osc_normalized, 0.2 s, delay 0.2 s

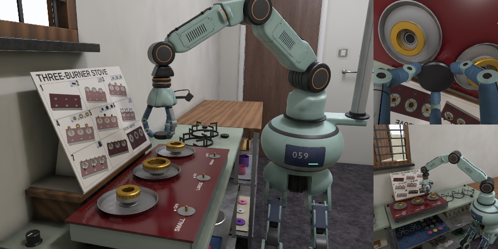R 353 -483 164, -1 0 -100, 100 -9 -1, 53, tips 0 -34 146, 29 17 147, -31 18 147. Base. Camera 1237 -171 408, -94 -25 -23, -25 97 0

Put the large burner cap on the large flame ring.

[0.270, 0.053, -0.026, -0.003, -0.009, -0.001, 0.47, 0.000, 0.000, 0.000, 0.000, 0.000, 0.000, 0.000, 0.000, 0.000, 0.000, 0.000, 0.000]
